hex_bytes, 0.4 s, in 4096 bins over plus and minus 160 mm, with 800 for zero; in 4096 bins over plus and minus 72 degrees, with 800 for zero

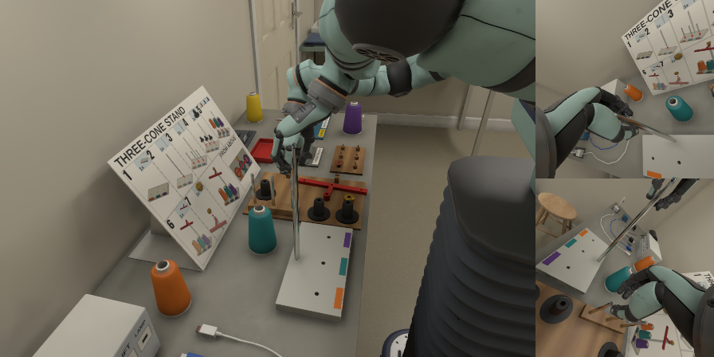R 27 441 701, -1 100 -1, -52 -1 -86, 20, tips 12 23 104, 20 55 105, 6 56 105. L 26 326 535, 0 100 1, 95 -1 32, 17, tips 13 -25 105, 20 -54 105, 5 -54 105. Base. Camera 587, -4 55 83, 100 7 0

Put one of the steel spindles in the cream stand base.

7FD7F5800800800800C1B8008008008008008008008008007FF80E7FD8058016F0CC3800800800800800800800800800800800800
